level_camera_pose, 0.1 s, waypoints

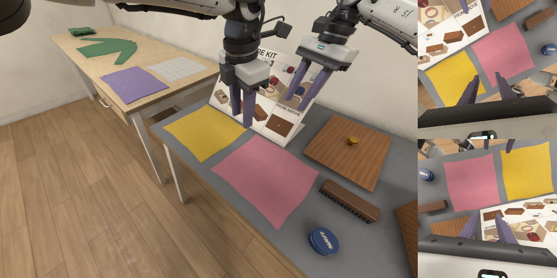R 272 282 437, -17 98 -7, -40 0 92, 48. L 92 282 358, 16 98 7, 40 0 -92, 48. Base. Head 0 46. Camera 473, 0 72 69, 100 0 0
R568570359483598493460500592048 L523570340516598507540500408048 B500500500 E500500

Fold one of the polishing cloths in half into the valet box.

R568570359484598493460500592048 L523570340516599507539500408048 B547503590 E499499
